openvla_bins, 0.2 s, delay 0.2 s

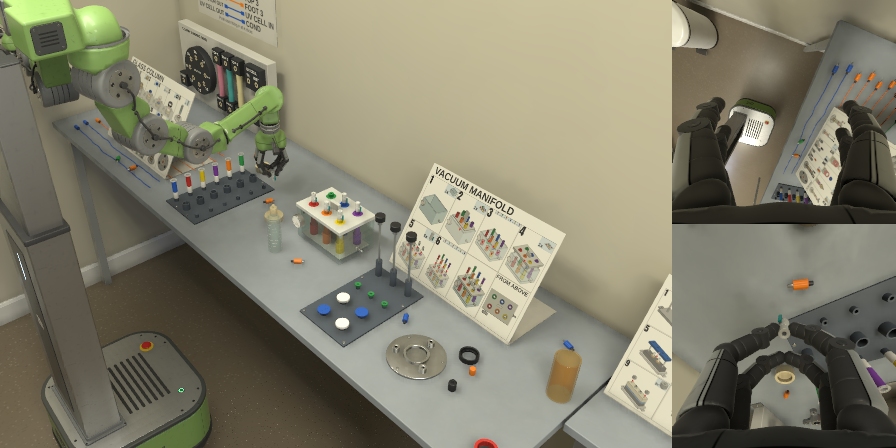R -202 -172 2183, -3 75 66, -95 18 -25, 7, tips 18 -11 147, 18 12 147, -18 6 144, -18 -6 144. L -1028 -497 2303, 0 82 57, 54 -48 69, 126, tips 18 74 147, 18 -74 147, -18 -74 147, -18 74 147. Base. Camera 1204, 0 -82 -58

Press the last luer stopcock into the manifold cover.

154 132 100 127 129 129 0 128 128 128 128 128 128 128 128 128 128 128 128 128 128 128 128 128 128 255 128 128 128 128 128 128 128 128 128 128 128 128 128 128 128
